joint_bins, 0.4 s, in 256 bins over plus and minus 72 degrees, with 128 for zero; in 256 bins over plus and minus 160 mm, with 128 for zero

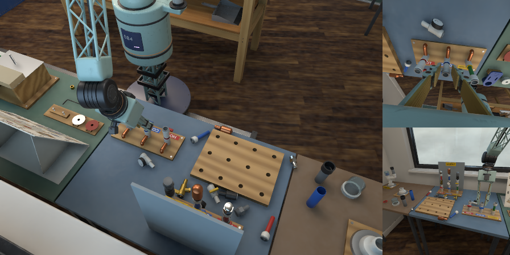R joints -27 51 93 14 59 -162, 643 383 101, -42 2 -91, -2 -100 -1, 37. Torso joints 162. Base. Camera 1169 853 977, -54 -27 -80, -42 91 -2

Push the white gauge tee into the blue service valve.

127 123 126 124 125 143 118 128 128 128 128
